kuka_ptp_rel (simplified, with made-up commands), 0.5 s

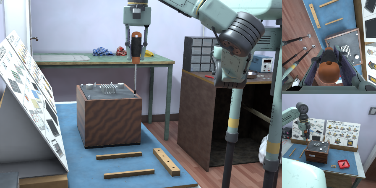R joints -69 114 57 103 57 114 -122, 606 71 309, 0 0 -100, 96 -28 0, 29. Torso joints 611. Base. Camera 868 1120 441, -25 -94 -24, -97 25 4

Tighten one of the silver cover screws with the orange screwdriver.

PTP_REL {A1 -0.19, A2 0.08, A3 0.03, A4 0.40, A5 -0.13, A6 -0.53, A7 58.78}
GRIP(0.0)
SET_torso({t1 1.3})
